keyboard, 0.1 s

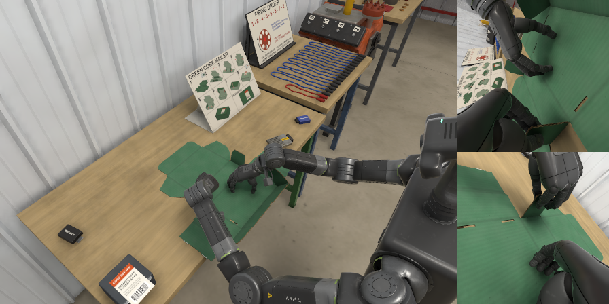R 55 979 757, 0 100 0, -99 0 10, 62, tips 15 8 125, 21 85 126, 4 85 125, -12 85 122, -27 85 110. L -101 934 709, -42 85 33, -62 0 -79, 0, tips 15 -36 125, 21 -52 126, 4 -52 126, -12 -52 122, -28 -53 109. Base. Camera 1796, 0 71 71, 100 0 0

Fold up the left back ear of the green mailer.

L> x1 thumb 1 -11 -6 index -1 6 -3 middle 0 3 -2 ring 0 1 -1
